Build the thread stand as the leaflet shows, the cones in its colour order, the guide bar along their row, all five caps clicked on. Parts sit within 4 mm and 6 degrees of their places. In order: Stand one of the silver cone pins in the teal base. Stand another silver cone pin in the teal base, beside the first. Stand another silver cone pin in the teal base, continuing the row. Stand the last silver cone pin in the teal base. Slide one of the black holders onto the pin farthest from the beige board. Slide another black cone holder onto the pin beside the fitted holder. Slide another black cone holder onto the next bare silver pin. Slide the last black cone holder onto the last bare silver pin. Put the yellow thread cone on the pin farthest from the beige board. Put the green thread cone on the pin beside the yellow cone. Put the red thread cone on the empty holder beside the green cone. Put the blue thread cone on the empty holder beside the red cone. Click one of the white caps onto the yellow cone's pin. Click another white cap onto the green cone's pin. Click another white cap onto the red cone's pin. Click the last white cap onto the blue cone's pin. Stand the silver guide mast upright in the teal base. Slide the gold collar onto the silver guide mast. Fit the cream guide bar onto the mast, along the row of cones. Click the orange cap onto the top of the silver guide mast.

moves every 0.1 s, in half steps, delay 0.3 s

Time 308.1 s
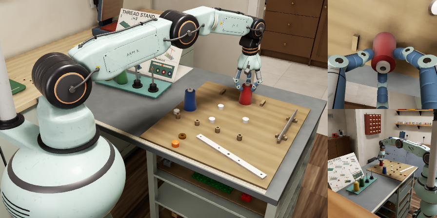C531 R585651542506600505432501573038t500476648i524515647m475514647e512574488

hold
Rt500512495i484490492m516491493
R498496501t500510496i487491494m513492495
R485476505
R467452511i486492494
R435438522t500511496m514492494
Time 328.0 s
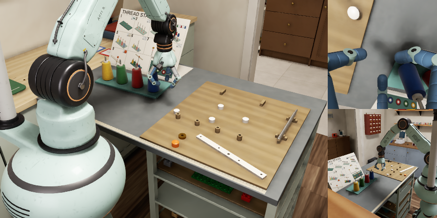C531 R502649541500600500426500567046t500466636i526515632m475515633e472522490

R521520462500498500500t500501496
R519522463500496500500t500503497m498501501
R518524467t500503498i494496497m507496497
R517526471t500502499i501500500m500500501
R514526477t500501500i502501501
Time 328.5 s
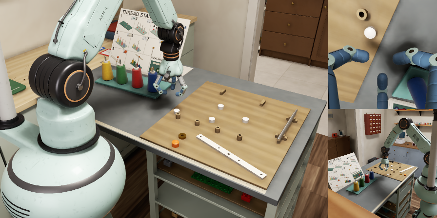C531 R508653531500600500424500565040t500470634i523514632m476514632e477522487

R509526481500498500500
R505522489
R503518495m499501500
R500512498
R500506500
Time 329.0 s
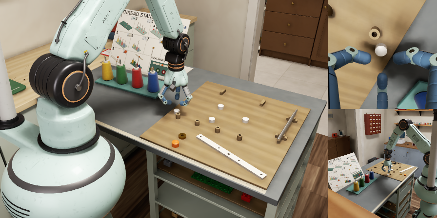C531 R512660523499600500423499564039t500472632i524514632m477513633e482525487

hold
hold
R500516500t500505500i496498500m505497500
R500532502
R500532502t500505500i496497500
